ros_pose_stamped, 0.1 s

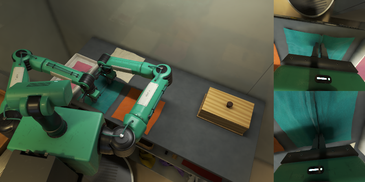R 564 -39 13, 0 0 -100, 36 93 0, 2. L 404 23 13, 0 -1 -100, 36 93 -1, 8. Base. Camera -203 -361 1132, 54 9 -84, 16 -99 -1
right_pose: {position: {x: 0.5642, y: -0.0391, z: 0.0133}, orientation: {x: 0.181, y: 0.983, z: 0.001, w: 0.001}}
right_gripper: {position: 0.0020}
left_pose: {position: {x: 0.4041, y: 0.0232, z: 0.0132}, orientation: {x: -0.185, y: -0.983, z: 0.003, w: 0.002}}
left_gripper: {position: 0.0083}
base: {forward: 0.0000, left: 0.0000, turn_left: 0.000}

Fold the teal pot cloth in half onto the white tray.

right_pose: {position: {x: 0.5643, y: -0.0397, z: 0.0113}, orientation: {x: 0.181, y: 0.984, z: 0.000, w: -0.001}}
right_gripper: {position: 0.0024}
left_pose: {position: {x: 0.4034, y: 0.0220, z: 0.0104}, orientation: {x: -0.185, y: -0.983, z: 0.007, w: 0.004}}
left_gripper: {position: 0.0086}
